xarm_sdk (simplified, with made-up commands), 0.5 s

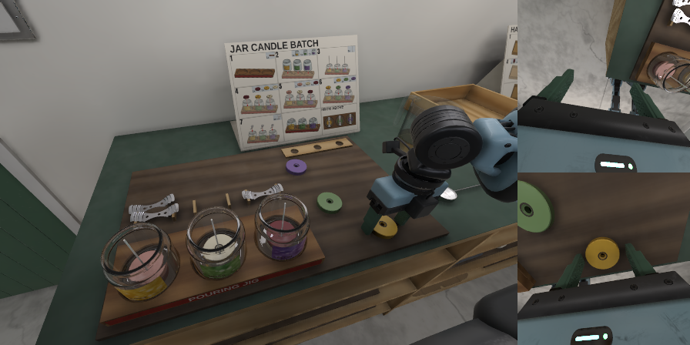R 388 -343 28, 0 0 -100, -1 -100 0, 72. L 405 302 192, 0 1 -100, -1 -100 -1, 98. Base. Head -16 42. Camera 211 -23 406, 71 -20 -68, -28 -96 0
right.set_servo_cartesian([388.0, -343.0, 27.8, -180.0, 0.3, -0.3])
right.set_gripper_position(555)
left.set_servo_cartesian([404.7, 302.4, 191.7, -179.6, 0.1, -0.4])
left.set_gripper_position(760)
base.move(0.0, 0.0, 0.0)
head.move(-16.0, 42.5)

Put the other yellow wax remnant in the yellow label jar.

right.set_servo_cartesian([387.9, -343.0, 28.8, -180.1, -0.2, -0.3])
right.set_gripper_position(315)
left.set_servo_cartesian([404.5, 302.4, 191.8, -179.6, 0.1, -0.4])
base.move(-0.1, -0.2, 0.0)
head.move(-15.8, 42.4)
